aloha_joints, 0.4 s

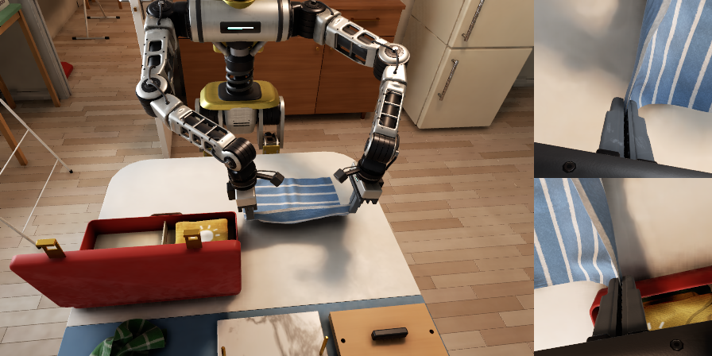R joints 72 5 -83 54 77 -79 -42, 540 -5 114, 0 12 -99, 100 0 0, 2. L joints 82 41 -102 66 98 -69 -68, 540 279 114, 0 -12 -99, -100 1 0, 2. Torso joints 473. Base. Camera 1170 -54 841, -72 10 -68, 11 99 3
[1.434, 0.720, -1.783, 1.155, 1.716, -1.201, -1.179, 0.02, 1.259, 0.093, -1.441, 0.937, 1.341, -1.375, -0.739, 0.02, 0.473, 0.000, 0.000, 0.000]

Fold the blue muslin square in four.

[1.483, 0.854, -1.839, 1.415, 1.636, -1.108, -1.036, 0.03, 1.245, 0.209, -1.464, 1.233, 1.262, -1.360, -0.537, 0.00, 0.473, 0.000, 0.000, 0.000]
